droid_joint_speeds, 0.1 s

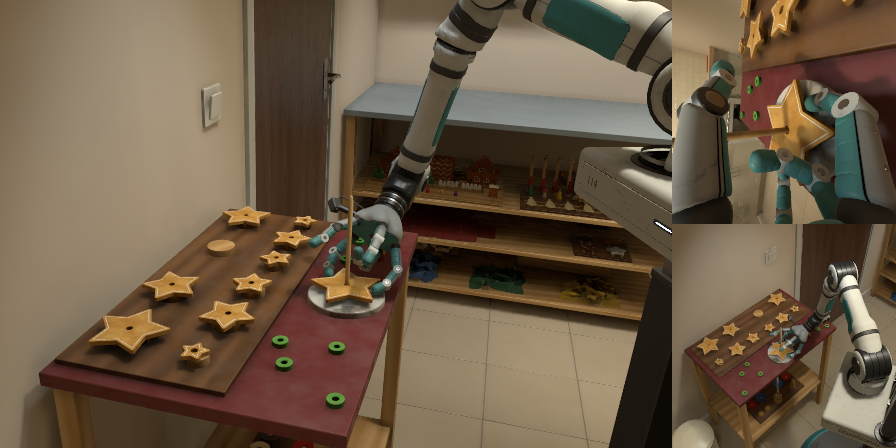R joints 52 62 101 -112 -63 -125, 495 -220 44, 54 65 -53, -73 5 -68, 95, tips 0 -93 146, 49 -16 147, -13 -18 103, -30 41 147, -86 -28 147. Torso joints 793. Base. Camera 684 790 566, -14 -91 -38, -99 14 4

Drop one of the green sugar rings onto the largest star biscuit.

[0.00, 0.00, 0.00, 0.00, 0.00, 0.00, 0.40, 0.000, 0.000, 0.000, 0.000, 0.000, 0.000, -0.001, 0.001, -0.020, 0.000, 0.000, 0.000, 0.000, 0.000, 0.000, 0.000, 0.000, 0.000, 0.00]
